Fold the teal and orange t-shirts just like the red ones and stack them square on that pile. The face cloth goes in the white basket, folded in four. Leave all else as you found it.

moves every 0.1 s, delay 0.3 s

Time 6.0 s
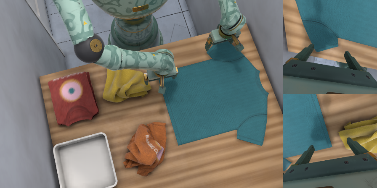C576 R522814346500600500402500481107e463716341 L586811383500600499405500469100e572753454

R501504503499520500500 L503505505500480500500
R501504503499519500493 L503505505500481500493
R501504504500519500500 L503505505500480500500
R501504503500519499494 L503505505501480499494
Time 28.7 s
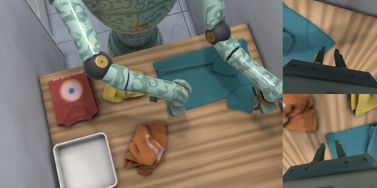C576 R534811316500600500475500597033e469727331 L618811317500600500525500403031e572759373

R499516501e499515492 L500516500e490519489
R500510500e499510492 L500510500e489514489
Le492505492
hold
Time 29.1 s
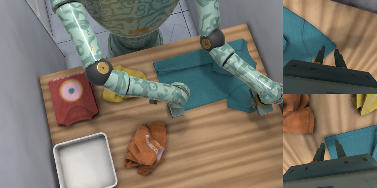C576 R534818316500600500475500597033e469734328 L618818317500600500525500403031e569768370

L499499501
hold
hold
R499504501 L500504500
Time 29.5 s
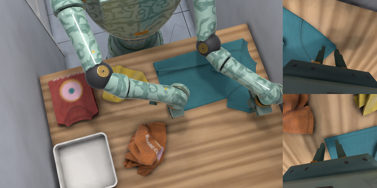C576 R534821315500600500475500597033e468737326 L618821317500600500525500403031e566771366

R499508501 L500508500
R499510501 L500510501
R500510500 L500510500
R500509500 L500509500
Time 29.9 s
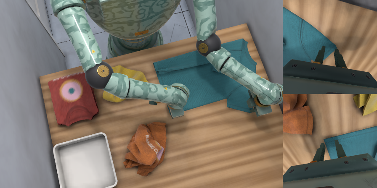C576 R534822316500600500475500597033e468737326 L618822317500600500525500403031e566771367

R499509501 L500508500
L500505501
R499502500
L500500500
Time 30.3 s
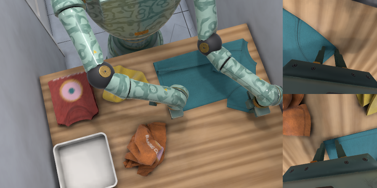C576 R534826316500600500475500597033e469740327 L618826317500600500525500403031e567772368

hold
hold
hold
R500501500 L500501501
